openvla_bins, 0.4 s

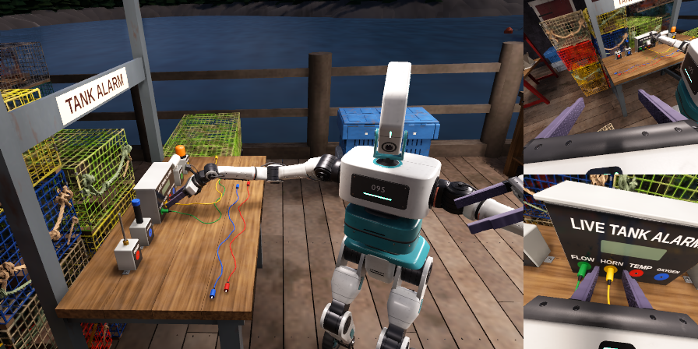R -432 127 1745, -78 54 30, 4 -43 90, 54. L 500 97 895, -85 37 38, 25 -34 91, 128. Base. Camera 912, -4 -90 -43

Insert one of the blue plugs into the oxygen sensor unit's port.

142 119 107 128 126 127 108 128 128 128 128 128 128 255 128 128 128
